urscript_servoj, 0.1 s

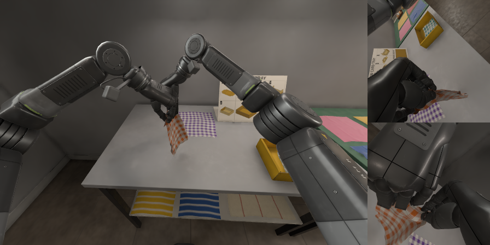R joints 102 3 -67 51 105 -85 -39, 547 76 1100, 0 0 -100, 0 100 0, 0, tips 16 40 125, 21 53 126, 2 48 124, -12 47 121, -28 49 109. L joints 101 39 -69 100 107 -76 -29, 462 75 1100, 20 0 -98, 0 100 0, 0, tips 14 -39 125, 21 -51 125, 4 -49 127, -12 -47 122, -27 -49 110. Torso joints 254. Base. Head 2 34. Camera 120 5 1356, 78 3 -62, 4 -100 0
servoj([1.7754, 0.0517, -1.1657, 0.8868, 1.8269, -1.4766, -0.6780]) # right
rq_move(255) # right
set_thumb([0.016, 0.040, 0.125]) # right
set_index([0.021, 0.053, 0.126]) # right
set_middle([0.002, 0.048, 0.124]) # right
set_ring([-0.012, 0.047, 0.121]) # right
set_little([-0.028, 0.049, 0.109]) # right
servoj([1.7640, 0.6843, -1.2070, 1.7429, 1.8697, -1.3238, -0.5127]) # left
rq_move(255) # left
set_thumb([0.014, -0.039, 0.125]) # left
set_index([0.021, -0.051, 0.125]) # left
set_middle([0.004, -0.049, 0.127]) # left
set_ring([-0.012, -0.047, 0.122]) # left
set_little([-0.027, -0.049, 0.110]) # left
set_torso([0.254])
set_base([0.000, 0.000, 0.0000])
set_head([0.0364, 0.5944])

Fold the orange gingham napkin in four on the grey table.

servoj([1.7662, 0.0662, -1.1591, 0.9087, 1.8267, -1.4616, -0.6772]) # right
set_thumb([0.020, 0.079, 0.104]) # right
set_index([0.019, 0.027, 0.114]) # right
set_middle([0.005, 0.040, 0.120]) # right
servoj([1.7727, 0.6746, -1.2138, 1.7399, 1.8652, -1.3354, -0.5054]) # left
set_thumb([0.020, -0.078, 0.103]) # left
set_index([0.019, -0.031, 0.116]) # left
set_middle([0.005, -0.036, 0.119]) # left
set_ring([-0.012, -0.048, 0.121]) # left
set_base([0.000, 0.000, 0.0001])
set_head([0.0335, 0.5944])
